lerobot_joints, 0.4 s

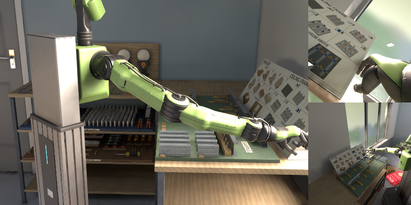R joints -4 72 49 0 79, 446 -811 57, 47 -40 -78, 60 -51 62, 28, tips 15 25 124, 24 68 124, 6 68 126, -10 40 66. Torso joints 637. Base. Camera -773 -1268 579, 67 69 -28, 71 -70 0
{"j1.pos": -3.7, "j2.pos": 71.9, "j3.pos": 48.7, "j4.pos": 0.1, "j5.pos": 78.7, "grip.pos": 29, "thumb_x.pos": 14.6, "thumb_y.pos": 24.9, "thumb_z.pos": 124.3, "index_x.pos": 24.3, "index_y.pos": 67.5, "index_z.pos": 124.5, "middle_x.pos": 5.9, "middle_y.pos": 68.4, "middle_z.pos": 125.5, "ring_x.pos": -9.7, "ring_y.pos": 40.2, "ring_z.pos": 66.1, "t1.pos": 637.1, "forward.pos": 0.0, "left.pos": 0.0, "turn_left.pos": 0.0}

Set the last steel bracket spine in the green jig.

{"j1.pos": -3.5, "j2.pos": 71.7, "j3.pos": 49.2, "j4.pos": -0.1, "j5.pos": 78.4, "grip.pos": 30, "thumb_x.pos": 14.6, "thumb_y.pos": 24.8, "thumb_z.pos": 124.3, "index_x.pos": 24.3, "index_y.pos": 68.5, "index_z.pos": 125.5, "middle_x.pos": 5.9, "middle_y.pos": 68.0, "middle_z.pos": 125.0, "ring_x.pos": -9.8, "ring_y.pos": 40.2, "ring_z.pos": 66.2, "t1.pos": 637.1, "forward.pos": 0.0, "left.pos": 0.0, "turn_left.pos": 0.0}
